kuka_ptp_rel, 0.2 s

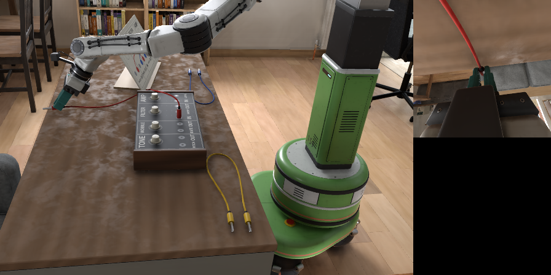R joints -59 77 99 78 -58 -48 143, 962 163 38, 58 5 -82, -11 99 -1, 13. Torso joints 408. Base. Camera 666 1435 655, -13 -85 -50, -99 12 6

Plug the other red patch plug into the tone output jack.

PTP_REL {A1 0.47, A2 3.49, A3 -2.12, A4 2.11, A5 -2.16, A6 -10.90, A7 -9.22}
GRIP(0.0)
